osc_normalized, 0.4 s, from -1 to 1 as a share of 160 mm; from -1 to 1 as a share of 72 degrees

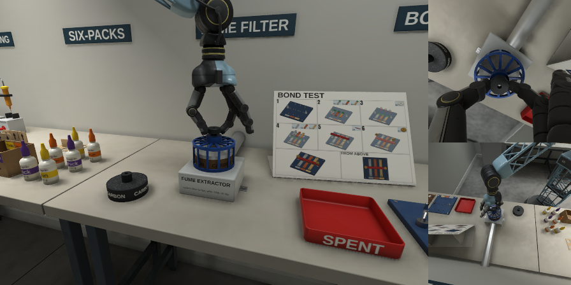R 950 0 183, 1 0 -100, 99 -16 1, 29, tips 0 -28 175, 30 108 171, 0 25 177, -30 95 176. Camera 720 -564 334, 36 88 -31, 93 -38 0

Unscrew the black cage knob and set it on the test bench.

[0.000, -0.005, 0.001, -0.001, -0.001, 0.536, 0.82, 0.000, 0.000, 0.000, 0.000, 0.000, 0.000, 0.000, 0.000, 0.000, 0.000, 0.000, 0.000]
